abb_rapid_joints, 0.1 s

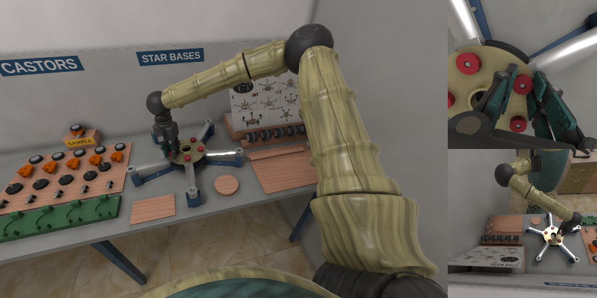R joints 116 27 55 100 -69 -66 100, 751 -63 91, 0 0 -100, 63 78 0, 26. Torso joints 576. Base. Head -24 42. Camera 127 -35 624, 68 -30 -66, -40 -91 0
MoveAbsJ [116.1,27.4,55.3,100.1,-69.5,-65.9,100.2], vmax, fine, tool0;
g_MoveTo 26.0;
Set_torso [576.5];
Set_base [0.0,0.0,0.0];
Set_head [-23.9,41.5];

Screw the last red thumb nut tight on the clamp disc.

MoveAbsJ [118.2,26.0,52.4,100.2,-67.2,-63.7,124.8], vmax, fine, tool0;
g_MoveTo 17.0;
Set_torso [577.4];
Set_head [-23.8,41.5];
